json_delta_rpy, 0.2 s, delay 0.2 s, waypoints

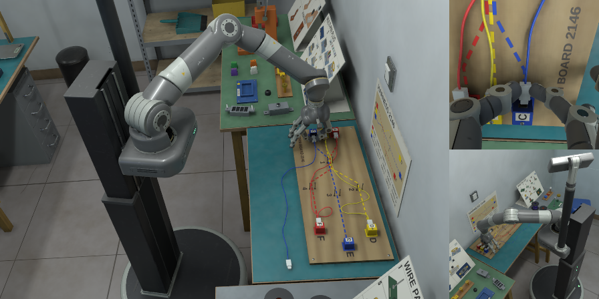R 570 368 845, 0 0 -100, -98 -19 0, 8, tips 0 -15 174, 30 94 176, 0 16 177, -30 95 176. Base. Camera 622 -1048 2130, -22 70 -68, 97 20 -11

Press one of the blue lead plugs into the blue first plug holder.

{"arm": {"position": {"x": 0.5, "y": 3.9, "z": -0.3}, "rotation": {"roll": -0.7, "pitch": 0.3, "yaw": 0.0}, "grip": 0.00, "thumb": {"thumb_x": 0.0, "thumb_y": 33.2, "thumb_z": -19.2}, "index": {"index_x": 0.0, "index_y": 0.5, "index_z": 0.0}, "middle": {"middle_x": 0.0, "middle_y": -51.4, "middle_z": -34.7}, "ring": {"ring_x": 0.0, "ring_y": -0.2, "ring_z": 0.1}}, "base": {"forward": 0.0, "left": 0.0, "turn_left": 0.1}}
